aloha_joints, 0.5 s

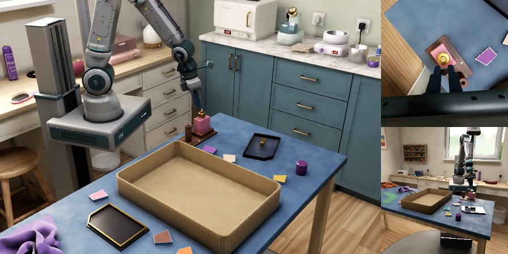R joints -24 10 -12 134 18 26 139, 413 105 143, 19 14 -97, 60 -80 0, 13. Torso joints 492. Base. Camera 884 -1238 783, -31 83 -46, 94 35 -1
[-0.423, 0.166, -0.215, 2.346, 0.317, 0.446, 2.433, 0.11, 0.492, 0.000, 0.000, 0.000]

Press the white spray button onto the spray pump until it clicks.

[-0.429, 0.204, -0.205, 2.315, 0.325, 0.440, 2.444, 0.00, 0.492, 0.000, 0.000, 0.000]
